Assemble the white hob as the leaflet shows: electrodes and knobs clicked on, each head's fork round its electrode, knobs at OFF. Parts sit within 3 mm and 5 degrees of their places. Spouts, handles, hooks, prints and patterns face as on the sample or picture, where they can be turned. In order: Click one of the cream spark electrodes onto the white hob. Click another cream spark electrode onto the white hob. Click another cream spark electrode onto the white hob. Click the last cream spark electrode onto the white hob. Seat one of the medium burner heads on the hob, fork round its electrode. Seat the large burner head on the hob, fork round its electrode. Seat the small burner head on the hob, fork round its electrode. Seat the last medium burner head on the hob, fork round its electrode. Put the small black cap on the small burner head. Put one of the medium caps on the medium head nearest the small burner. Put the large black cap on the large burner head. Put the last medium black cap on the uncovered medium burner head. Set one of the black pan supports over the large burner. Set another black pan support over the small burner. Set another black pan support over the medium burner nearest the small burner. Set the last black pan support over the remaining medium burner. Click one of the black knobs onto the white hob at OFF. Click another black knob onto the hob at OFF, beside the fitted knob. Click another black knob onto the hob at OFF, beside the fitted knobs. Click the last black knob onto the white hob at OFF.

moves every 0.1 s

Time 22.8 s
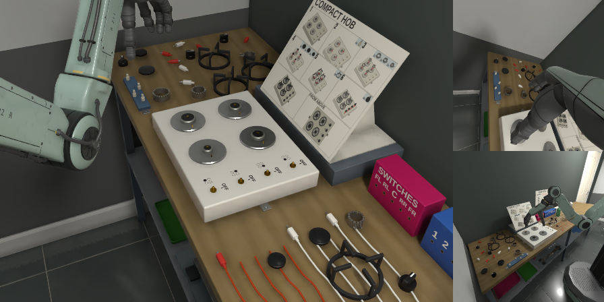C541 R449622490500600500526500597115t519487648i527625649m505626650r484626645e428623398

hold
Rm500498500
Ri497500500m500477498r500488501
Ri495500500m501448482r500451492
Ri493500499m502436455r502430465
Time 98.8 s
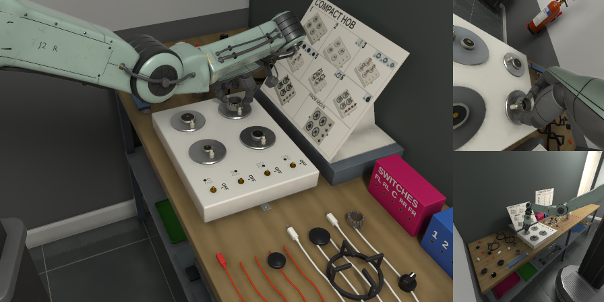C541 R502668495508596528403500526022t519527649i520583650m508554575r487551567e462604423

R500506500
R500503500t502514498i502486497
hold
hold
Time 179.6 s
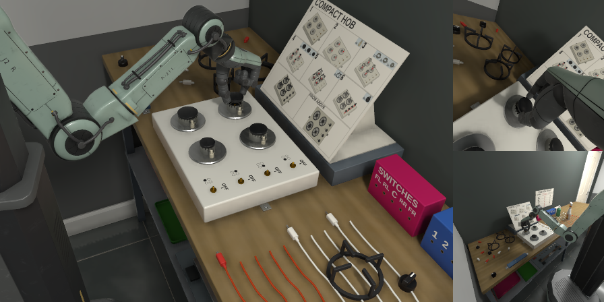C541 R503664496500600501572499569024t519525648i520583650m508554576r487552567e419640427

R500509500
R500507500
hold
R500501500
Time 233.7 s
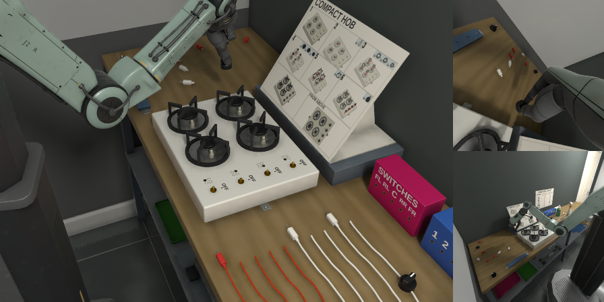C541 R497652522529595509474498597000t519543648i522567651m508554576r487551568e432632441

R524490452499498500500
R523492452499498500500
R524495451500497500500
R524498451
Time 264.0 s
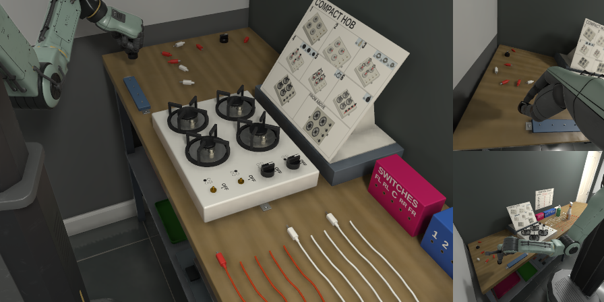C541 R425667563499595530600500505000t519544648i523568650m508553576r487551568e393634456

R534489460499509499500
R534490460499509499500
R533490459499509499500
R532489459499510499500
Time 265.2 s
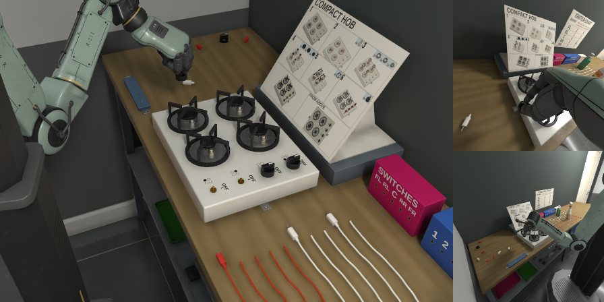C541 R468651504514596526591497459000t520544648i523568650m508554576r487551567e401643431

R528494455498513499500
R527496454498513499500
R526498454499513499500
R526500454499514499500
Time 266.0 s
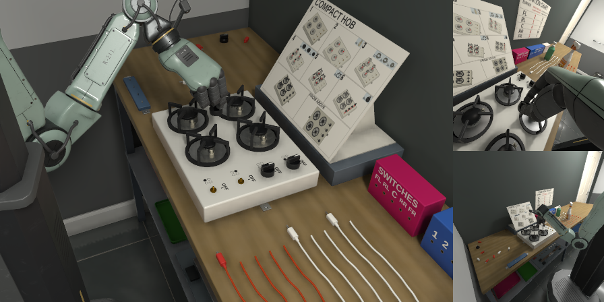C541 R491649462524596516567496426000t520544648i523568650m508554576r487551567e404645421

R522504452498515500500
R521508453498515499500
R520514455499515499500
R518519458499515499500
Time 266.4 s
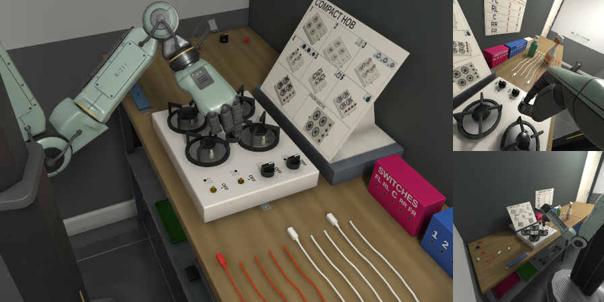C541 R500653441527596510549495413000t520544648i523568650m508554576r487551567e406645418

R515521464498513499500
R511519472498509499500
R507512483499506499500t504515495i501487495
R503506493
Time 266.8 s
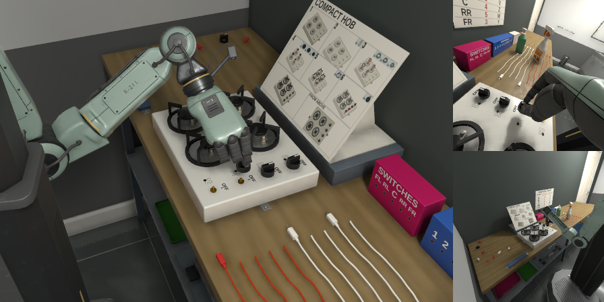C541 R505660429528596505537494407000t520544648i523568650m508554576r487551567e405645416

R501502498
hold
R500500500
hold
hold
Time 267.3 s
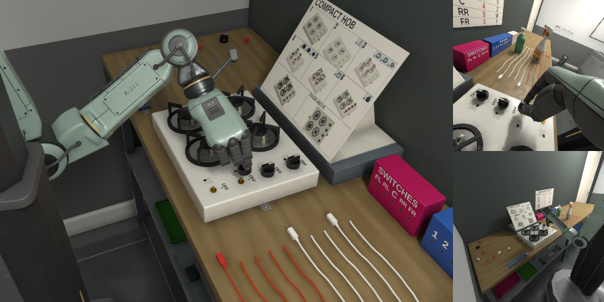C541 R505661428529596504535493407000t520543648i522568650m508554576r487551567e405645415

R499502498499500502500
R497505497499499504500
R497509498499498503500
R498513498499499502500
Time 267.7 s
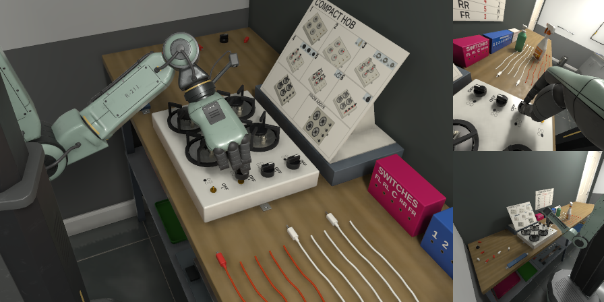C541 R504664427525597503537493407000t520543648i522568650m508554576r487551567e405645415

R499511499
R500508500
R500505500
hold
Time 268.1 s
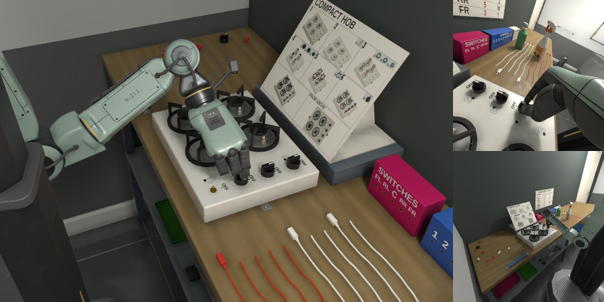C541 R504667426524597503537493407000t520543648i522568650m508554576r487551567e404645414

hold
R500503500500499500500
R500506500
R500510500t502515495
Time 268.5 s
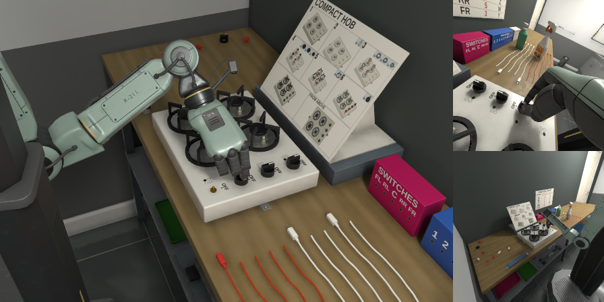C541 R504667426525597503538493408000t521543648i522568650m508554576r487551567e403645414

R500515500500500501500
R500519500t500515495i502486495
R500521500
R500522500
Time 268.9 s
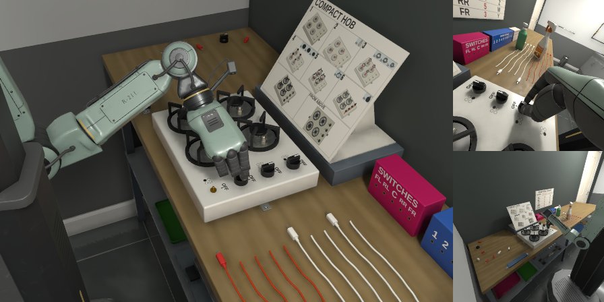C541 R504667426526596503537493407000t520543648i522568650m508554576r487551567e403645414

hold
R501515500
R501509500
R500504500
R500500500
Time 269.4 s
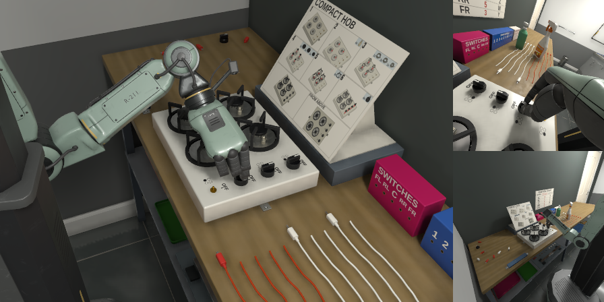C541 R504667426524597503538494408000t520543648i522568650m508554576r487551567e404645414

R500497500
R500496500
R500496500
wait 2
Rt501507498i501493498
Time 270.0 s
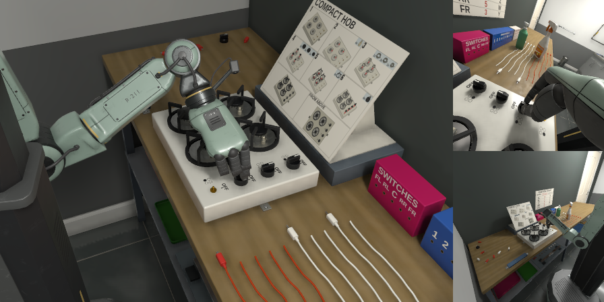C541 R504667426523597503538494408000t519544648i522568650m508554576r487551567e404645414

Rt501500500i500499500
Rt500499500i500501500
hold
Rt500500499i500501500
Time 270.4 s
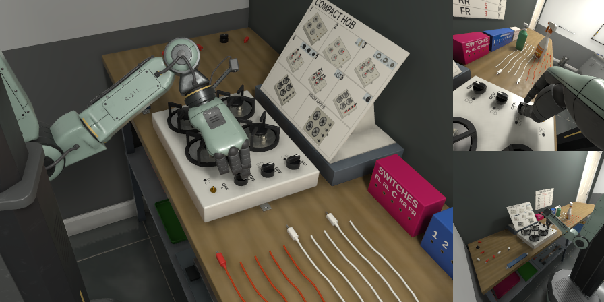C541 R504666426524597503538494408001t519542649i522569650m508554576r487551567e404645414

Rt500499500i500501500
Rt500495500i499505500m500500501r500500501
Rt500494501i499507500m500500502r500498506
Rt500495500m500499508r500499506
Rm500499506r500499506
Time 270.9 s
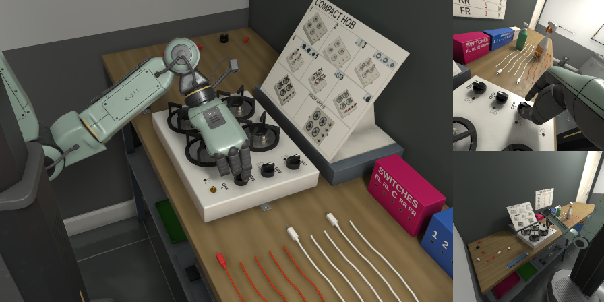C541 R504666426524597503538494408009t519536649i521577650m508553581r487550573e404645414

Rm500499509r500499506
Rr500499505
Rm499500506r500499504
hold
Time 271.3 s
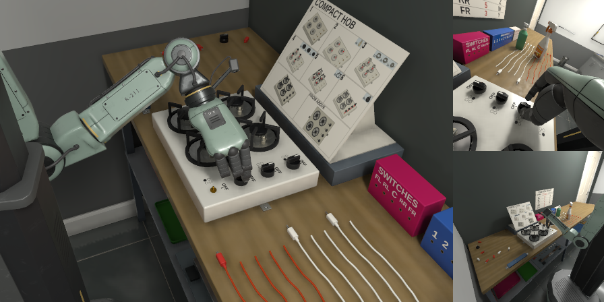C541 R504666426524597503538494408010t519536648i521577650m508552589r487549579e404645414

hold
R500496500t500496501i499503500
R500490500t500494501i499505500
R500480500t500495500
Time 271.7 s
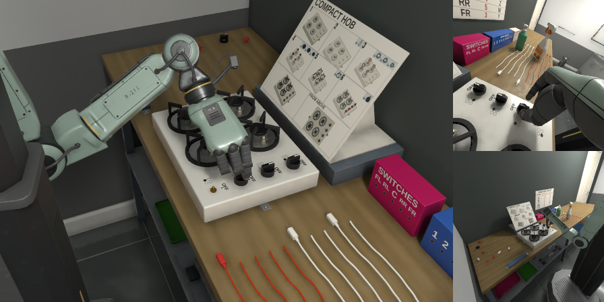C541 R504663426524597503538494408016t519532649i520580650m508552590r487548579e405645415

R500473500
R500473500
R500478500
R499489500
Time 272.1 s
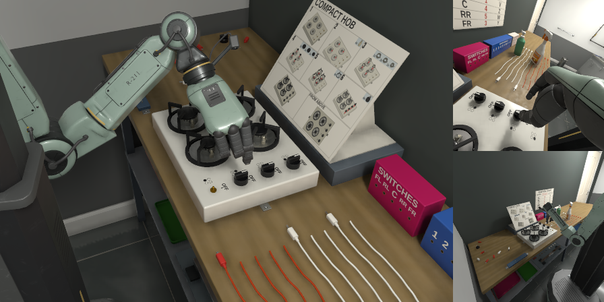C541 R504652426524597503538494408018t519530648i520581650m508552590r487548579e409644417

R500497500
hold
hold
hold
B505500499
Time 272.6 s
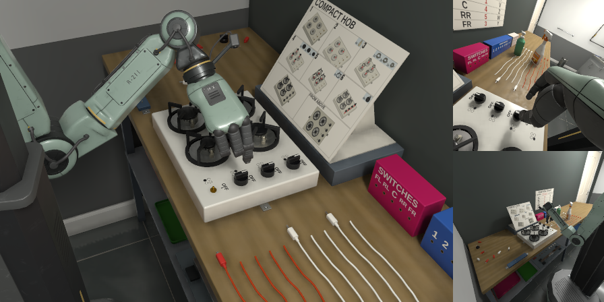C541 R504652426524597503538494408018t519530648i520582650m508552590r487548579e410644417

B515500497
B526500494
B535500492
B543500490
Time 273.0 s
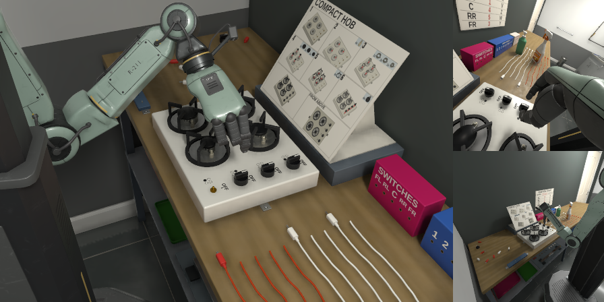C541 R503652435524597503536494407018t519530648i520582650m508552590r487548579e409644427

B549499489
B553499488
B556499489
B558499488
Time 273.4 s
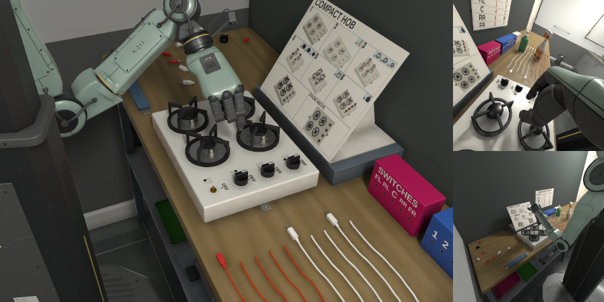C541 R501652457524597502532494406018t519530648i520582650m508552590r487548579e407644450

B557499488
B554499490
B548500491
B542500492
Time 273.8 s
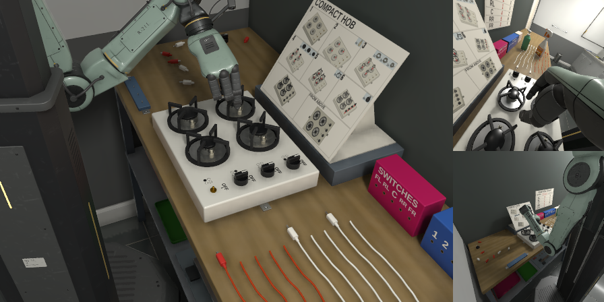C541 R501652475524597501530493405018t519530648i520582650m508552590r487548579e406644473

B534500492
B525500493
B514500496
B507500499
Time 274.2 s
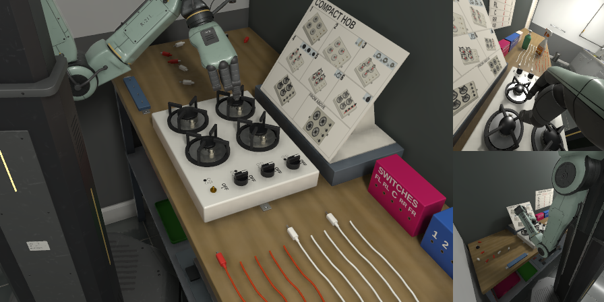C541 R500652485524597500528493404018t519530648i520582650m508552590r487548579e406644485

B511500500
B522500500
B530500500
B528500500
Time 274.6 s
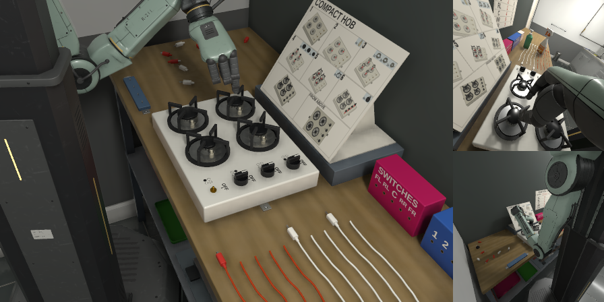C541 R500652494524597500528494404018t519530648i520582650m508552590r487548579e405644493

B516500500
hold
hold
hold
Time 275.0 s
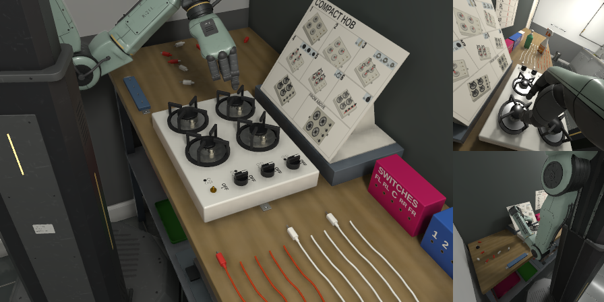C541 R500652495524597501528494404018t519530648i520582650m508552590r487548579e405644497

hold
hold
hold
hold
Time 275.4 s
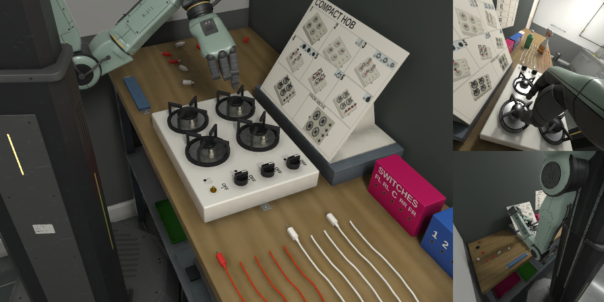C541 R500652497524597500528493404018t519530648i520582650m508552590r487548579e405644497

hold
hold
R500500502500499500500
R500500503500498500500
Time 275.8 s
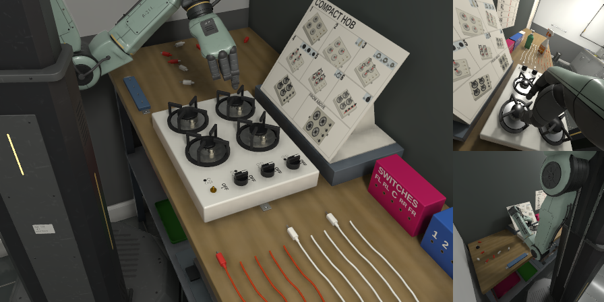C541 R500652497524597501529494404018t519530648i520582650m508552590r487548579e405644497

R499501507500494500500
R499501513500490501500
R499501519500486501500
R499502523500483501500
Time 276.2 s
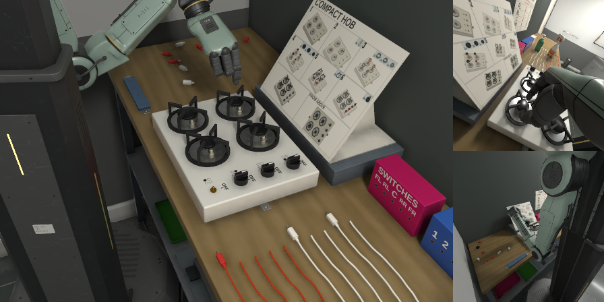C541 R500653504522597504545494411018t519530648i520582650m508552590r487548579e403645497

R499502524500482501500
R499502523500482501500
R499503523500482501500
R499504524500482501500
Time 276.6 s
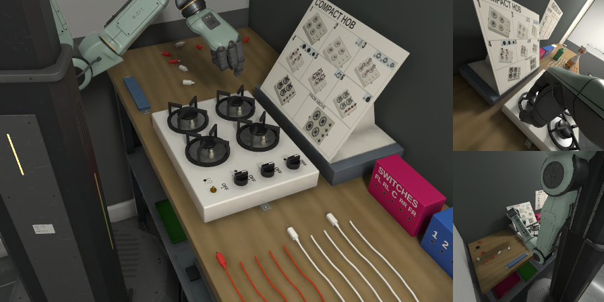C541 R499654514518598509568494427018t519530648i520582650m508552590r487548579e399645496

R499504524499482501500
R499505524499482501500
R499505524500482501500
R499505524500482501500
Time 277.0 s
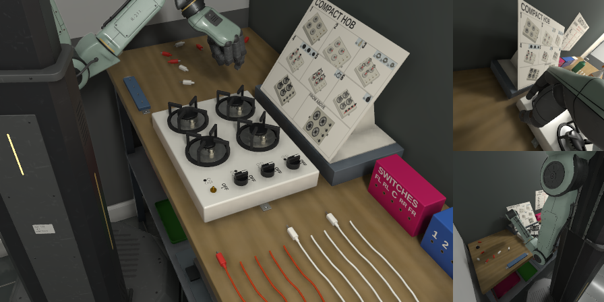C541 R499656525513598512586495449018t519530648i520582650m508552590r487548579e397645496

R499505524500482501500
R499505524500482501500
R499504524499482501500
R499504524499482501500
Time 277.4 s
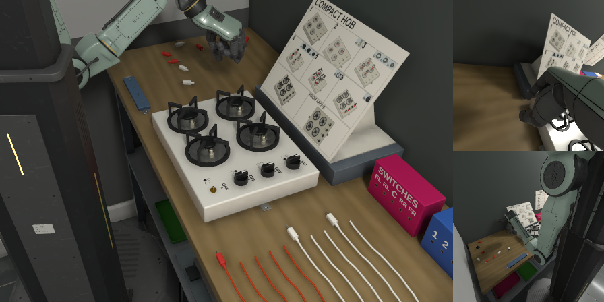C541 R498658536508599513597496475018t519530648i520582650m508552590r487548579e397645496

R499505524499482501500
R500505524500482500500
R500504524500482500500
R499504524499482500500
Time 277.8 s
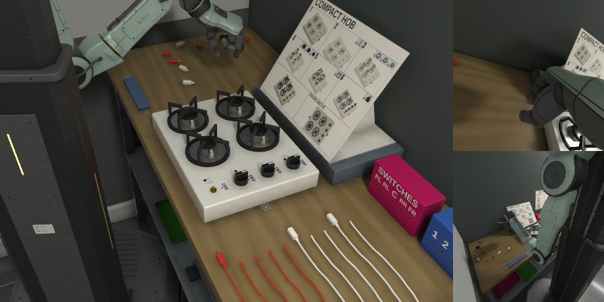C541 R498661547503599513600496503018t519530648i520582650m508552590r487548579e399645497

R499504524499482500500
R499505524499482501500
R499505525500482500500
R499505525500482500500
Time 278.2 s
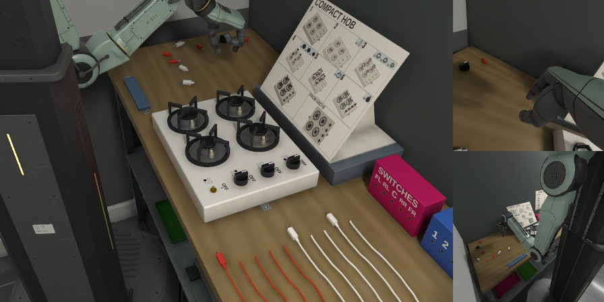C541 R498663557500599511596497527018t519530648i520582650m508552590r487548579e403644499

R499505524499482500500
R499504524499482500500
R499504525499482500500
R499504525499482500500
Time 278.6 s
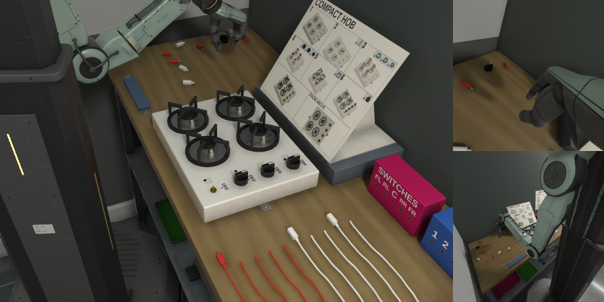C541 R497665568497600509585498553018t519530648i520582650m508552590r487548579e408643503

R499505524500482500500
R499505524500482499500
R498505524499482499500
R498504525499482499500
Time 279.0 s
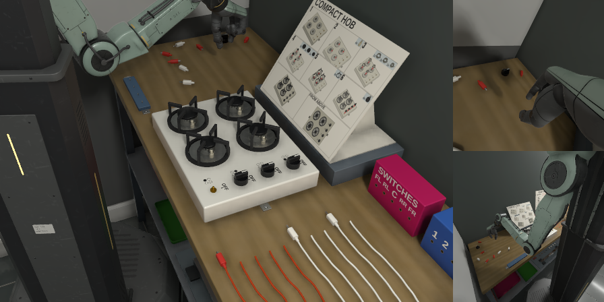C541 R497667579496600505566499575018t519530648i520582650m508552590r487548579e414641507

R499504525500482499500
R499505524500482499500
R499505524500482499500
R498504525500482499500
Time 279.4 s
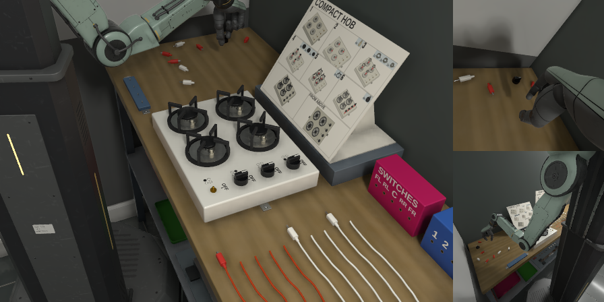C541 R496670591496600503539499592018t519530648i520582650m508552590r487548579e421637513

R498504525499483499500
R499504524499483499500
R499504524500482499500
R498505524500482499500
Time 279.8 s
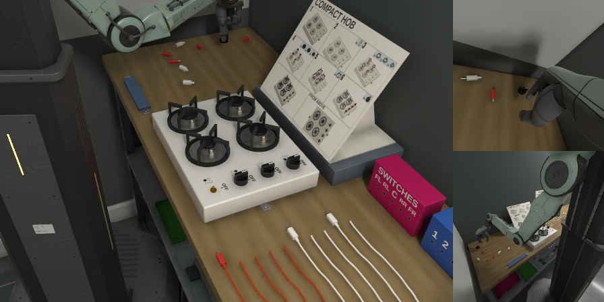C541 R496672602497600500512500599018t519530648i520582650m508552590r487548579e429631521

R498505524500482499500
R498504525500482499500
R498504525500482499500
R499504523501483499500
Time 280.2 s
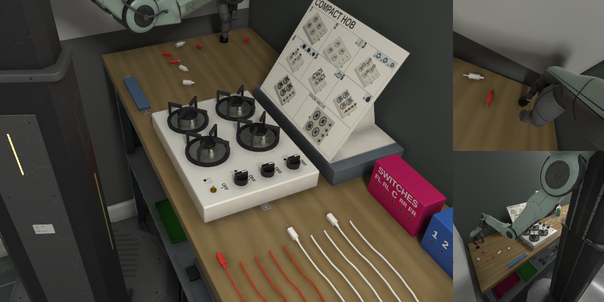C541 R495674612498600499487501599018t519530648i520582650m508552590r487548579e438622530

R499503519501486499500
R499502516500489499500
R499501510500493499500
R500501504501497500500
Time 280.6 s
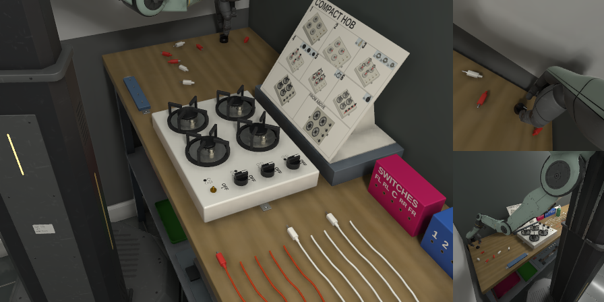C541 R495675619500600499470501595018t519530648i520582650m508552590r487548579e443614537

R500501500501499500500
R500499500
hold
hold
hold
